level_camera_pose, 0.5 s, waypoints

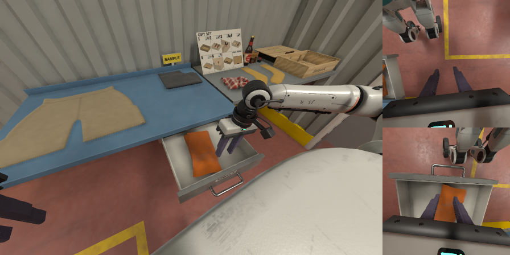R 133 438 291, -14 99 -3, -93 -14 -34, 44. L -355 333 41, 0 100 0, -86 0 -52, 45. Base. Head -32 46. Camera 1281, 0 72 70, 100 0 0
R533609323486599497407486466044 L411583260500600500414500448045 B500500500 E500500

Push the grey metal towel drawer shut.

R550606318477597495411476461035
